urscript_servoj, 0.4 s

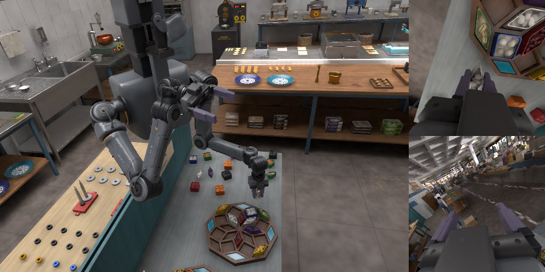R joints 56 1 -34 130 -2 -95 45, 502 -1 775, 95 30 -8, 27 -93 -26, 94. L joints -10 -5 22 103 -36 -93 -15, 352 316 82, 0 1 -100, -48 -88 -1, 30. Torso joints 602. Base. Camera 1066 -426 1143, -71 44 -55, 57 81 -8
servoj([0.9697, 0.0189, -0.5936, 2.2682, -0.0268, -1.6618, 0.7848]) # right
rq_move(0) # right
servoj([-0.1665, -0.0916, 0.3761, 1.8016, -0.6203, -1.6162, -0.2699]) # left
rq_move(173) # left
set_torso([0.602])
set_base([0.000, 0.000, 0.0000])

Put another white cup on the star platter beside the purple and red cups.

servoj([0.9693, 0.0184, -0.5932, 2.2684, -0.0267, -1.6621, 0.7840]) # right
servoj([-0.0535, -0.0432, 0.1060, 1.7076, -0.4592, -1.6597, 0.0200]) # left
rq_move(186) # left
